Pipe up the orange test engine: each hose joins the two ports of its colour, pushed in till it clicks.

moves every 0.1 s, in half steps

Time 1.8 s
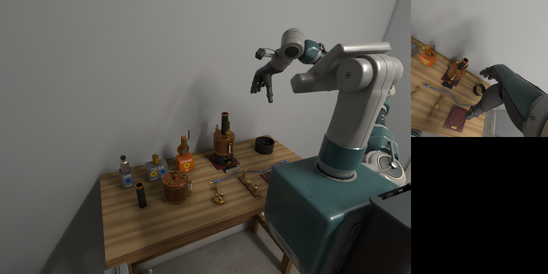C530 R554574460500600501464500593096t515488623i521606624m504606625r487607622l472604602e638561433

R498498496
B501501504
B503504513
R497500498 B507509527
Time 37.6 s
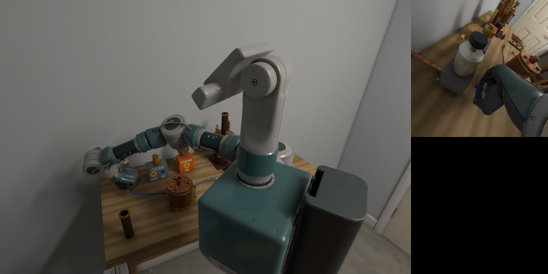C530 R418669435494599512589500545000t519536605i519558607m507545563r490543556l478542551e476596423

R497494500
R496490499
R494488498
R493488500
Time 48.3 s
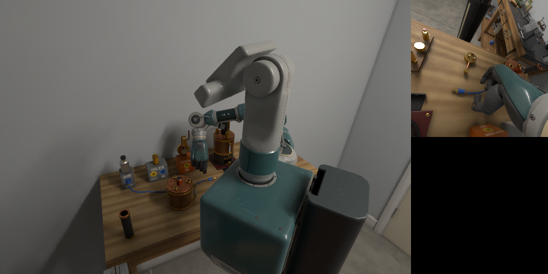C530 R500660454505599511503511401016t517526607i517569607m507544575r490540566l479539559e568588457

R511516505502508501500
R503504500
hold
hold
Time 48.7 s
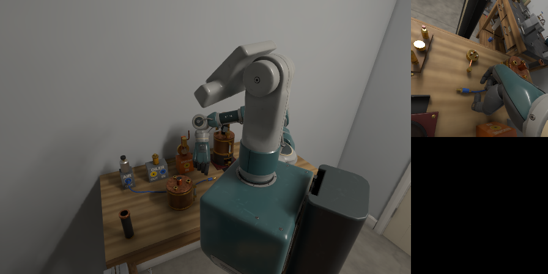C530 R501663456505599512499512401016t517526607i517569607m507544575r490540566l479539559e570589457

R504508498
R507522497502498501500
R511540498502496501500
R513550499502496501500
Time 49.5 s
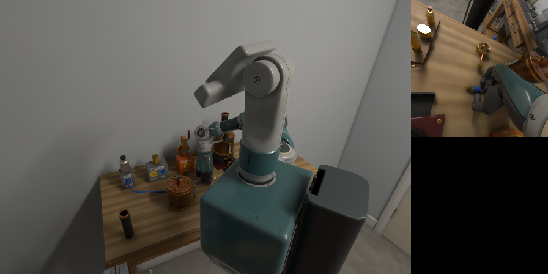C530 R504677457503599513502513401016t517526607i517569607m507544575r490540566l479539559e569592457

R501514498
R501508496
Ri500500501
R501502498
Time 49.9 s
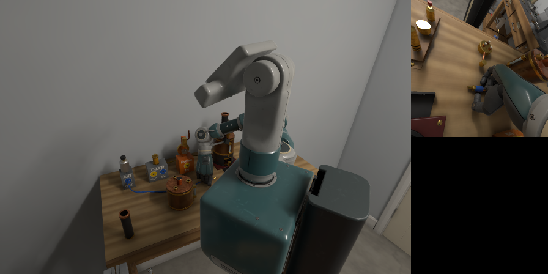C530 R504679457503599513502513401015t517526607i517568606m507544575r490540566l479539559e568593457

Ri500501502
hold
Rt501503500i500499502
Rt500505500i500496501
R501500498
Rt500503500i500496501
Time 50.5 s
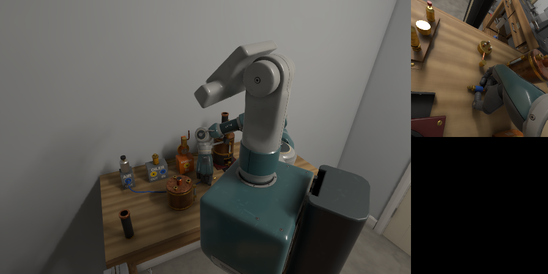C530 R504679456503599513502513401011t517529607i518565607m507544575r490540566l479539559e568593457

Ri500496501
R501500498t500502500i500496501
Rt500502500i500495501
Rt500503500i501495500
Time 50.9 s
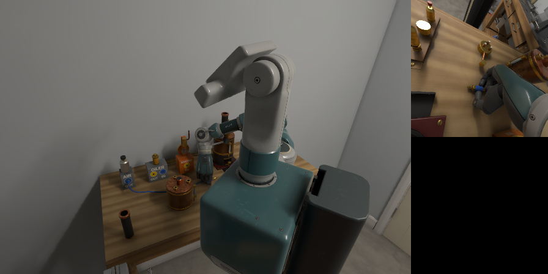C530 R504679457503599513502513401005t517532607i518561608m507544575r490540566l479539559e568593457

Rt500500499i500499500
Rt501510494i502490494m500500498r500500499l500500499
R501500498t503521486i504481486m500500497r500500497l500500497
R501494498t504528481i506475480m500500497
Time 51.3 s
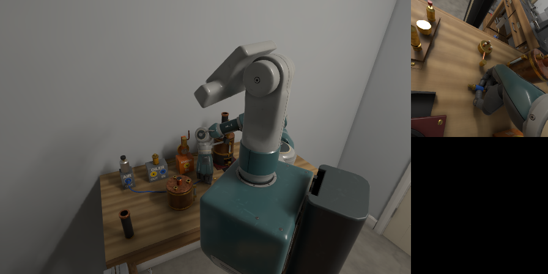C530 R504679457503599513502513401001t518535605i519558607m507544573r490540564l479539558e568593457

R501482496t504526482m500500497r500500497l501501497
R501462491500496500500t503526482i506474479m500500497r500500497
R498444489498492499500m500500497l501501498
R485432487497482500500m500500497r500500497l500500498
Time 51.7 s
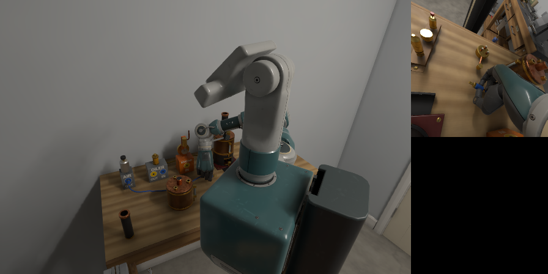C530 R504672456503599513505513401000t519537605i519558607m507544569r490540561l479540555e571591457

R474432484496470499500
R464446485496462499500m500500497r500501497l500500498
R459464488496458499500
R459480488497454498500m500500497l500501498
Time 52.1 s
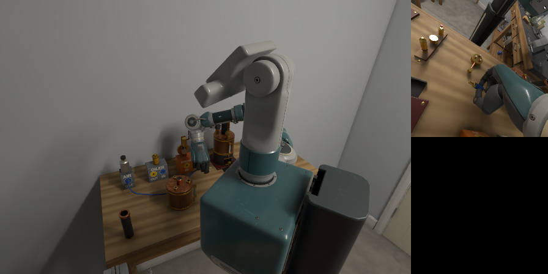C530 R497660453500599510531510405000t519537605i518558607m507544566r490541558l479541553e562588459

R460488487497452498500
R462488485498452499500i507473478m500501498r500501499
R462488485498452499500
R460492491498452499500
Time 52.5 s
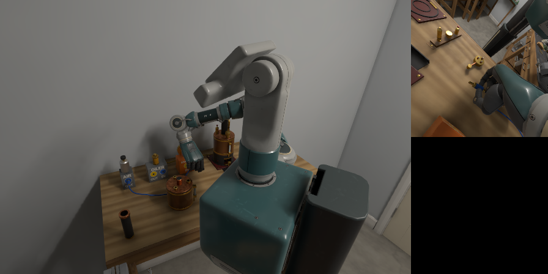C530 R488657451498600508563507422000t519537605i518558607m507545563r490541557l478541551e547586460

R456494496498454499500t502525482r499501499
R454496502498454499500
R452496505498452499500e434490490
R454496506501452498500
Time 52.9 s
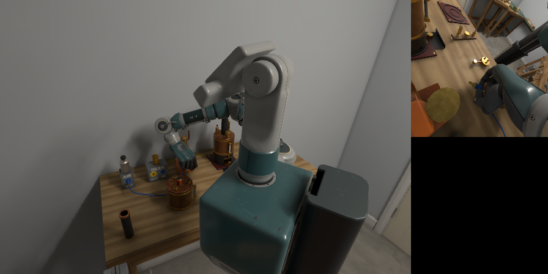C530 R478657452497600505586505449000t519537605i518558607m507545563r490542556l478541551e533585459

R454494506501454498500
R455498505500454497500
R456504503500452497500
R459512495501452498500
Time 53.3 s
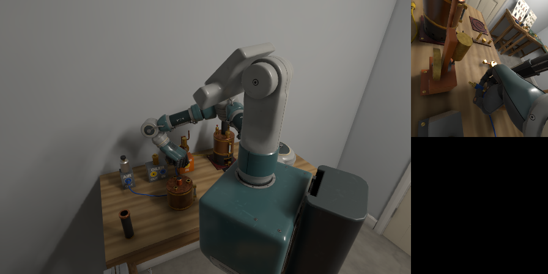C530 R468656453498600504598503482000t519537605i518558607m507545563r489542556l478541551e520584455

R463520486500452500500
R467526481501452498500
R469528481501454498500
R471528479501456498500
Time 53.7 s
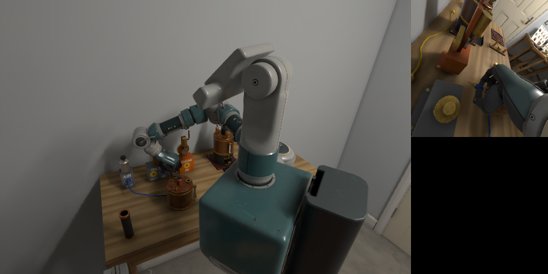C530 R460662451498600503598501518000t519537605i518558607m507545563r489542556l478541551e511586452

R472526480501458498500t502524483i507473477r500501500
R480520483500468500500
R488512489502480501500
R495504494502490501500
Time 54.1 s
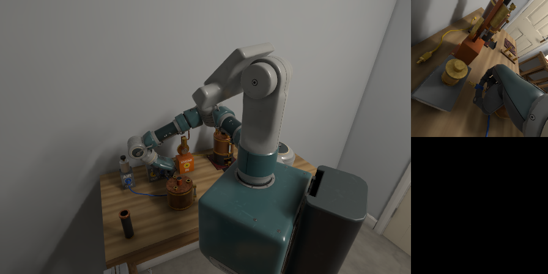C530 R456666448498600503591500541000t519537605i518558607m507545563r490543556l478541551e507587450

hold
hold
hold
hold
R500506500500504500500
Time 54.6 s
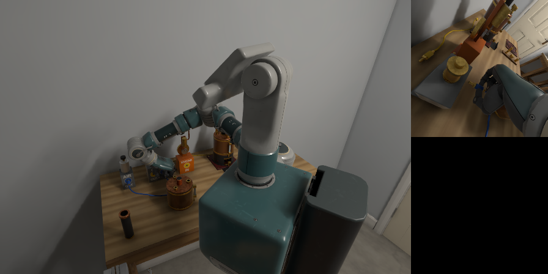C530 R455666448498600503591501542000t519537605i518558607m507545563r490543556l478541551e506587450

R500512503503506500500
R501516506503506500500e489504495
R501514506502506501500e491502496
R498506506e494506498
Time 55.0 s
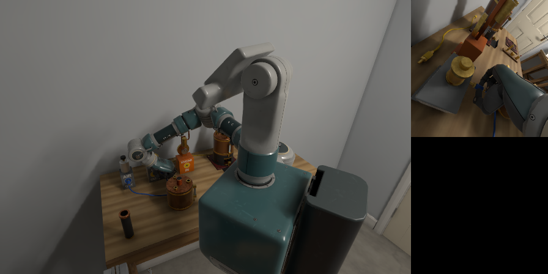C530 R455670449498600504592500538000t519537605i518558607m507545563r490543556l478541551e505588449

R497500508
R497498505
R498498503
R497496500t501524484i507473476
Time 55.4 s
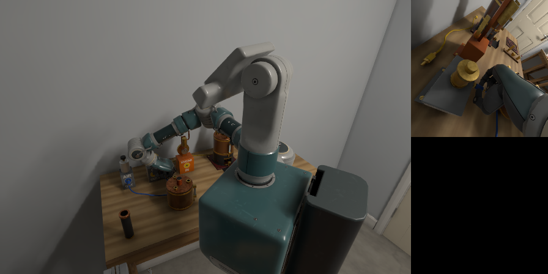C530 R454670451498600504592500538000t519537605i518558607m507545563r490543556l478541551e505589449

R496492499
R491488499
R491488499
R496494502
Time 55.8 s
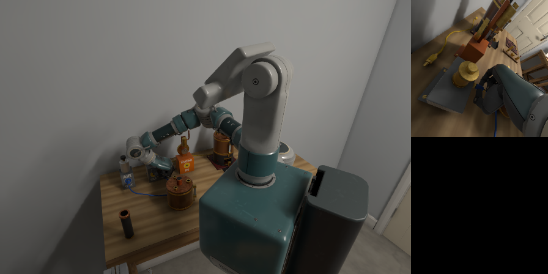C530 R453668451498600504593500538000t518537605i518559607m507545563r490543556l478541551e504588449

R500502503
R500504503
R500506503
R500504503
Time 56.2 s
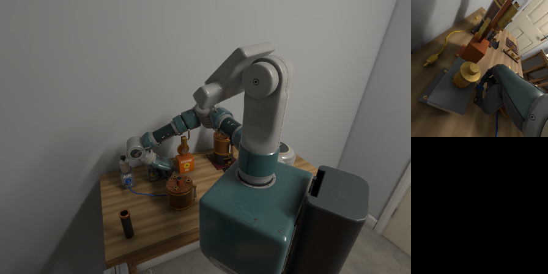C530 R453669452498600504592500538000t518537605i518559607m507545563r490543556l478541551e504588449

R500502503
hold
hold
R497500505
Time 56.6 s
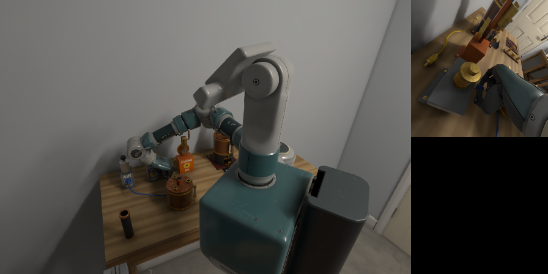C530 R454669452498600504592500538000t518537605i518559607m507545563r490543556l478541551e504588449

R495498511
R491496516t502523485i507472475
R490496517
R490496517
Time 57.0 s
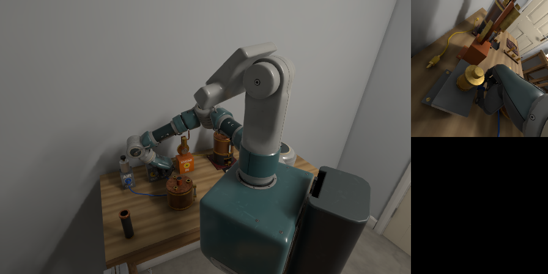C530 R453668453498600504593500538000t514538605i518559608m507545563r490543556l478541551e504589448

R490498517
R494498508t509524481i507473478
R498498499
R501500496500500500500
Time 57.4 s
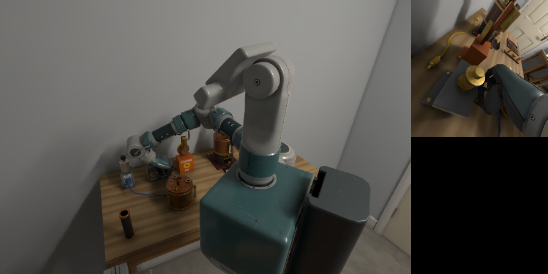C530 R453669454498600504593500538000t514538604i518559607m507545563r490543556l478541551e504589448

R502500494
hold
hold
R503502495
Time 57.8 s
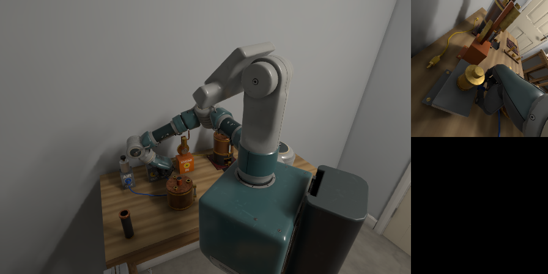C530 R453669453498600504593500538000t515538604i518559607m507545563r490543556l478541551e504589449

R503504495
R503506495
R502506497
R500504503t505524482
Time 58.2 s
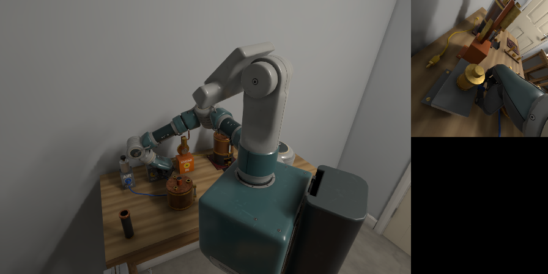C530 R453669453498600504593500538000t515538604i518559607m507545563r490543556l478541551e504589449

R498504506
R498502506
R497502505
R500502500
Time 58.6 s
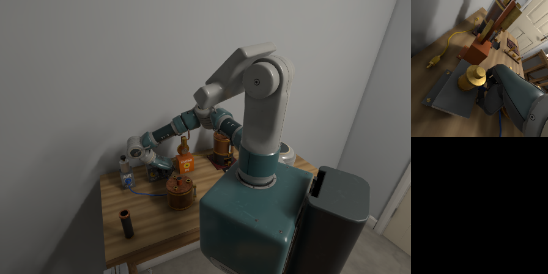C530 R453669454498600504593500538000t513538604i518559607m507545563r490543556l478541551e504589449

R501502496
R502502494
hold
hold
Rt503513492i503484491
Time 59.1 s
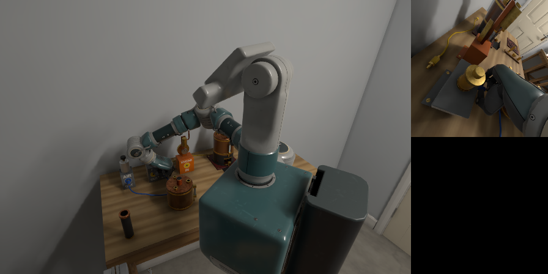C530 R453669454498600505593500537000t514538604i518559607m507545563r490543556l478541551e504589449

Rt500499500i500499500
Ri500501500
Rt500499500i499502500
Rt500499500
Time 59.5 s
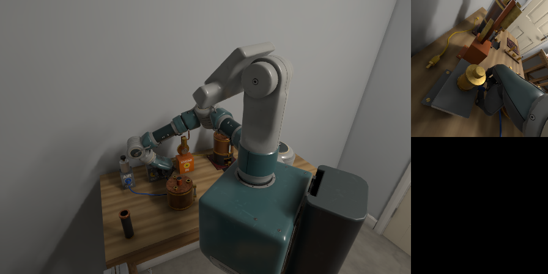C530 R453669453498600504593500538002t513536604i518561608m507545563r490543556l478541551e504589449

hold
R503498492503500500500
R507496483508500503500t500499500
R509496477509502504500
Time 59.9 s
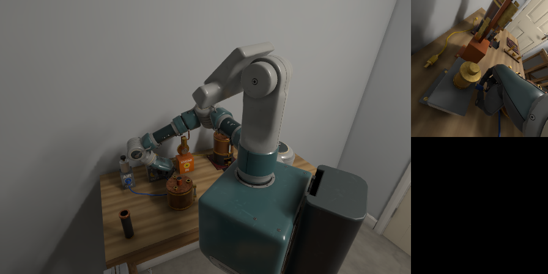C530 R454669452497600507593500538003t513535604i518562608m507545563r490543556l478541551e504589449

R509496477509502504500
R504496483508502503500
R503496492m500500501r500500501l500500501
Rt502499501m500499505r500499502
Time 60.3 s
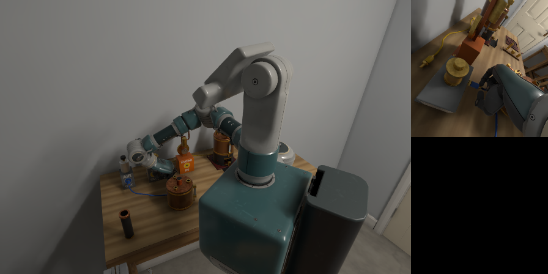C530 R455669449495599512593500536003t513535604i518561608m507545564r490543557l478541552e505588449

Rt503499501m500500506r500498506l501498505
Rt503499502m500500506r500499504l500499503
R498498499t502504501i500495500m499499507r500499507l501498506
R497498500
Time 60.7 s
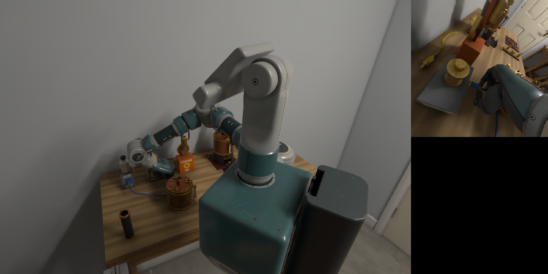C530 R455669450495599512593500536001t517536606i518559608m506544572r490541564l478539557e505588449

R496498499i501495500
Rt501499501i500501500m500500501
R497498500t502508495i502489494m500500499r500500499l500501499
R497500505t503519486i504480485m500500497r500500497l500501498
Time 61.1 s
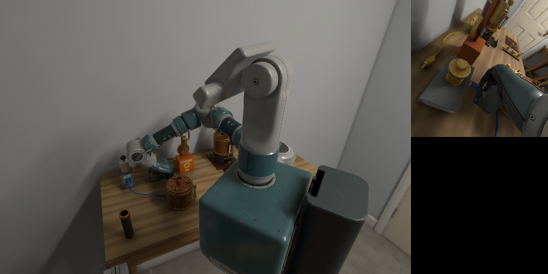C530 R454669450495599511593500536000t517538606i518557607m506543573r490541565l479539558e504588449

R492498511t505526479i507474478l501500497
R487496522t505526479i507474478m500500497r500500497l501501497
R484496530i507474480m500500497r500500497
R481494538t505525480m500500497l500500498
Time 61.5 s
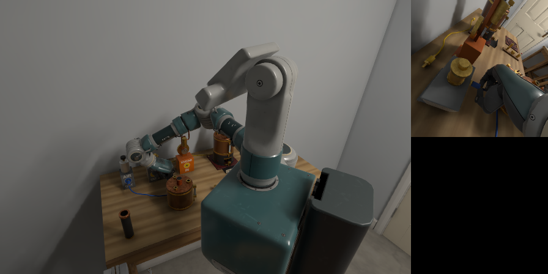C530 R454668450496599511593500536000t516541605i519557607m506543569r490541561l479540555e503589448

R478496541i507473479m500500497r500500497l500500498
R478500541t506525479i507471478m500500497l500500498
R480500542
R482498543m500500497r500501498l500501498
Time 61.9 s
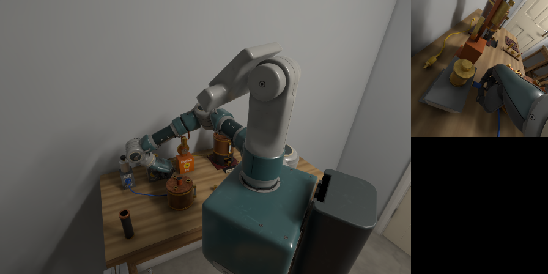C530 R453669451496599511593499536000t514544605i518561608m506543566r490540559l479540553e503589448

R484496540
Ri508467475m500501498r500501498
hold
Rt515521483i509466473m500502499r500501499l500501499
hold
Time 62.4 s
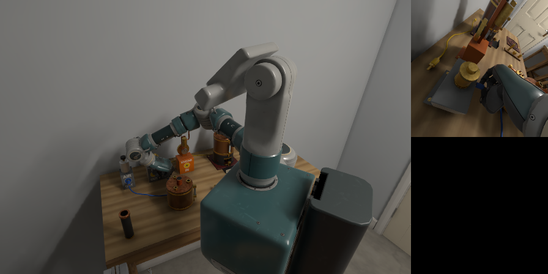C530 R452669453496599512593500536000t507544603i518562610m506545563r490542556l478542551e503589448

R486494530
R480496532
R480496535
R483492537
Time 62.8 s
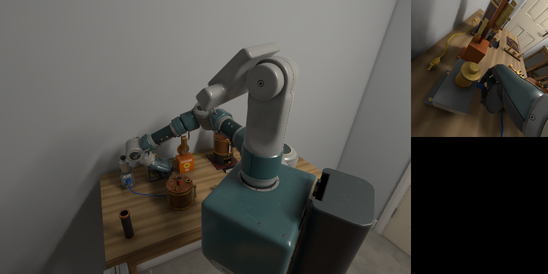C530 R452669453496599511593500536000t506545602i518562610m506545563r490542556l478542551e502590448

hold
R482492536
R482494536
R483494534
hold
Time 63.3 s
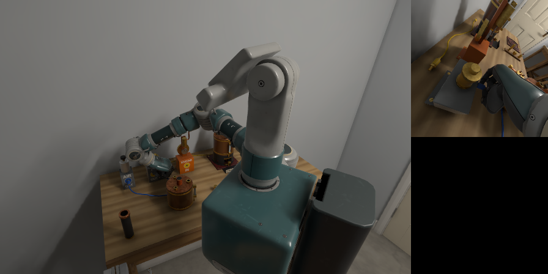C530 R452669453496599511593500536000t504545602i518562610m506545563r490542556l478542551e502590447

hold
R479492539
R477492543
R479494544
R480496545
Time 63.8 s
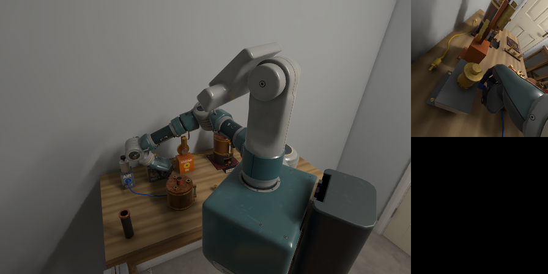C530 R451669454496599511593500536000t504545602i517562610m506545563r490542556l478542551e502590447

hold
R483490537
hold
hold
R490492525
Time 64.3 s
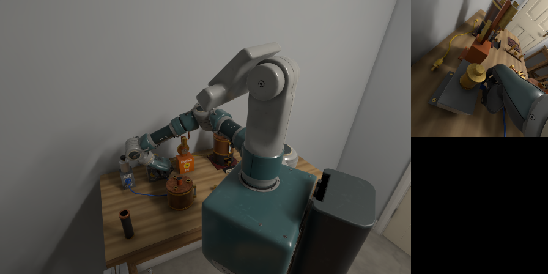C530 R451669454496599511593500536000t504545603i517562610m506545563r490542556l478542551e502590447

R499492512
R502492504
R504492498
R504492498
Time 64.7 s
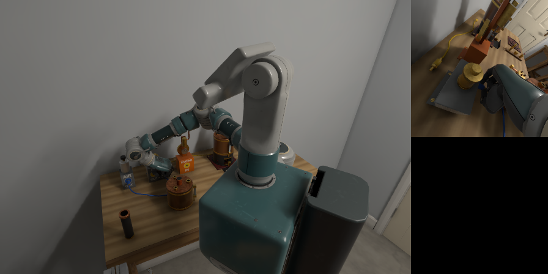C530 R452669454495599512593500536000t506544603i518561610m506545563r490542556l478542551e503589448

hold
hold
hold
hold
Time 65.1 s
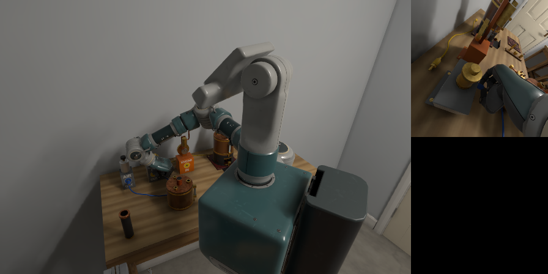C530 R452669453495599512593500536000t508543603i518561610m506545563r490542556l478542551e503589449

hold
R500492503i508469475r500501499
R499492504t512515490i506475481m500499503r500500501l500499501
R498492506t509498499i502493493m500498507r500499504l501498505
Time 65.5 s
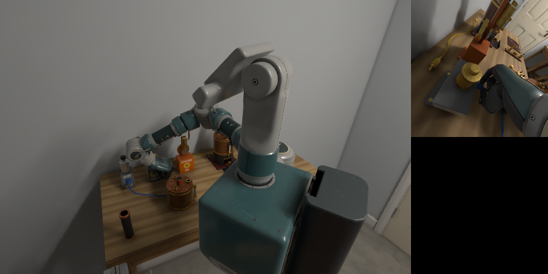C530 R452669453495599511593500536000t508543604i518560610m506545563r490543556l478542551e504589448

Rt507485502i499508498m500500508r500499506l501497506
Rt508483503i498511498m500499508r500499505l501498506
Rt507484503i498511499m500500505r500500502
R501492496t503492501i499505500m500500502r500500502l500500503
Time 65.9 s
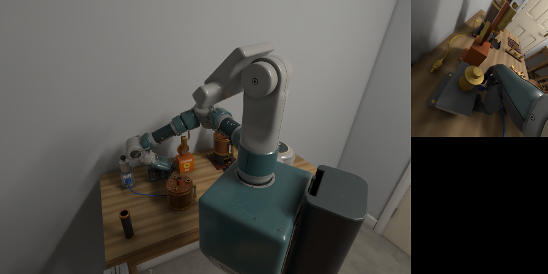C530 R452668455495599512593500536019t517523607i517571607m506544574r490541562l479539558e504589448

R503480492t501499500i500501500m500500501r500500502
R506462487500498500500i500499500
R512444484500496500500r500500502
R521428481502486501500
